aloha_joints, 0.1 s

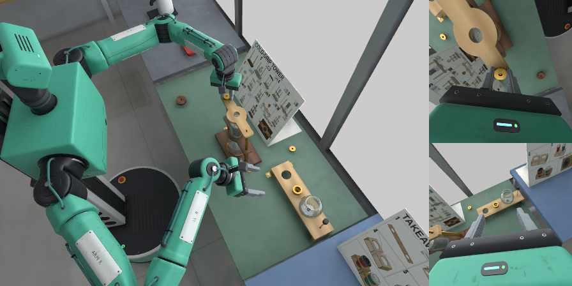R joints 89 60 -89 122 43 -72 -108, 645 -285 348, 76 -6 -64, -7 -100 1, 74. L joints 82 29 -74 92 84 -102 123, 623 115 303, -1 -1 -100, -88 48 0, 26. Torso joints 640. Base. Camera 514 -610 1215, 2 50 -87, 98 -18 -8
[1.434, 0.501, -1.289, 1.599, 1.460, -1.780, 2.142, 0.24, 1.561, 1.051, -1.545, 2.121, 0.752, -1.261, -1.880, 0.67, 0.640, 0.000, 0.000, 0.000]

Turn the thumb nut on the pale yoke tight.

[1.439, 0.499, -1.301, 1.594, 1.467, -1.776, 1.645, 0.16, 1.558, 1.051, -1.546, 2.121, 0.749, -1.259, -1.878, 0.67, 0.641, 0.000, 0.000, 0.000]
